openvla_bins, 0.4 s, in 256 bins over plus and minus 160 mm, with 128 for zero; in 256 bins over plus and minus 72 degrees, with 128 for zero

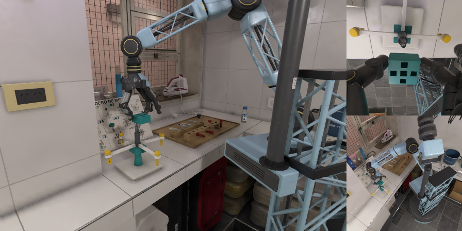R -154 -8 876, 3 95 30, 71 -23 67, 52, tips 0 -38 175, 30 95 176, 0 36 177, -30 95 176. Base. Camera 503, 1 -96 -27

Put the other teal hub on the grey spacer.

113 131 144 127 129 127 62 128 128 128 128 128 128 128 128 128 128 128 128 128 128 128
